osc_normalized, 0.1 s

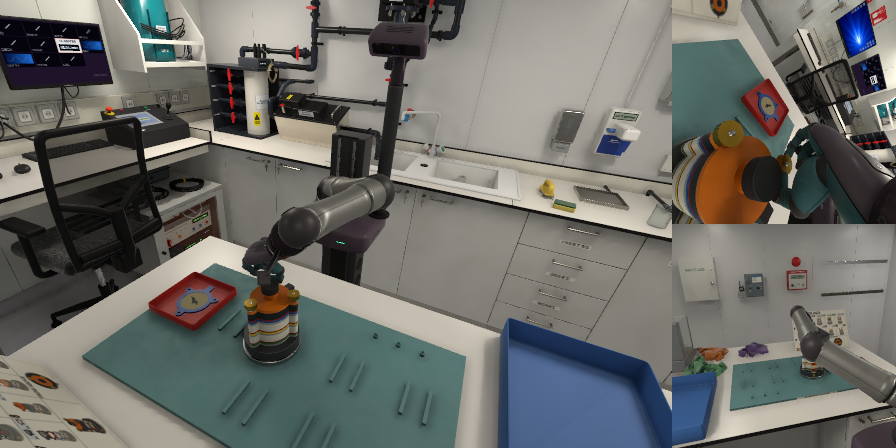R 580 80 163, -35 -3 -94, 6 -100 1, 9, tips 16 30 107, 18 63 108, 7 45 63, -10 43 56, -22 42 50. Base. Camera 1087 473 661, -81 -35 -47, -43 90 6

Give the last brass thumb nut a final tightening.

[0.000, 0.000, 0.000, 0.000, 0.000, 0.000, 1.00, 0.000, 0.000, 0.000, 0.000, 0.000, 0.000, 0.000, 0.000, 0.000, 0.000, 0.000, 0.000, 0.000, 0.000, 0.000, 0.000, 0.000, 0.000]
